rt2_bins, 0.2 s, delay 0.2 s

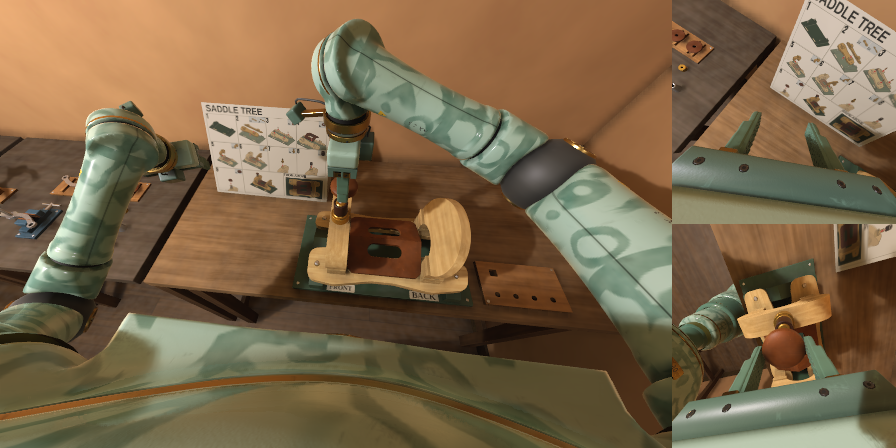R 409 26 319, 0 -1 -100, 100 -2 0, 55. L 465 404 274, 57 23 -79, 37 -93 0, 62. Base. Camera 96 9 654, 54 6 -84, 11 -99 0

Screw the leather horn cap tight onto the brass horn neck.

0 128 128 124 127 128 129 151 128 128 128 128 128 128 111 128 128 128
